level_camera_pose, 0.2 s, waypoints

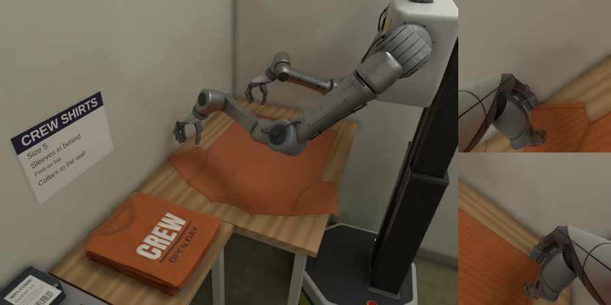R 132 741 1525, 1 100 -1, -91 1 42, 44, tips 14 21 134, 25 81 135, 6 81 135, -11 82 131. L -161 750 1196, 0 100 0, 91 0 -42, 45, tips 14 -20 134, 25 -81 136, 6 -81 135, -11 -82 131. Base. Camera 854, 0 56 83, 100 0 0
R533685631501600499409501542044t500500500i500500500m500500500r500500500 L460688549500600500591500458045t500500500i500500500m500500500r500500500 B500500500

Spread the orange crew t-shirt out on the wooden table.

R530688635500600500409500542045t500499500i500501500 L458690551500600500591500458045
